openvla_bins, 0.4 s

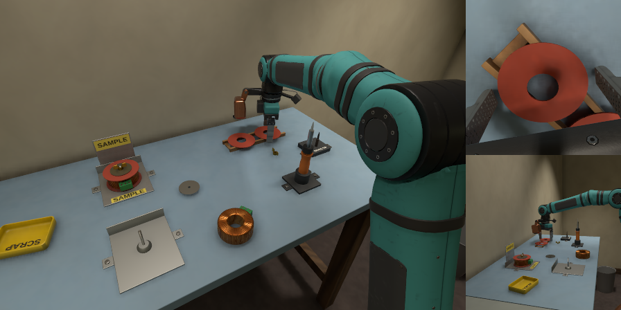R 127 -89 949, 0 81 58, -2 58 -81, 110. Camera 506, 0 -81 -58

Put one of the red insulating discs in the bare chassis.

128 128 128 127 128 128 211
